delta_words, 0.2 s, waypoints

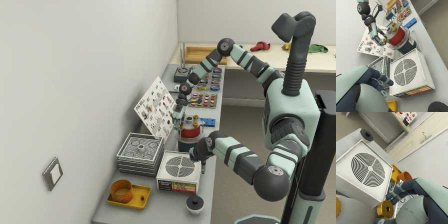R 17 906 1233, -1 100 1, -49 0 -87, 35, tips 13 16 104, 20 63 106, 5 63 105, -8 34 55. L 84 824 851, 0 100 0, 31 0 -95, 41, tips 13 -2 104, 12 -76 106, 5 -37 63, -8 -34 56. Base. Camera 1118, -3 55 84, 100 5 0

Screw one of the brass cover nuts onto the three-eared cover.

R right 2 ccw 30 tipright 1 open 1t500500500i500500500m500500500r500500500 L right 0 close 1t500500500i500501500m500500501r500500499 B500500500
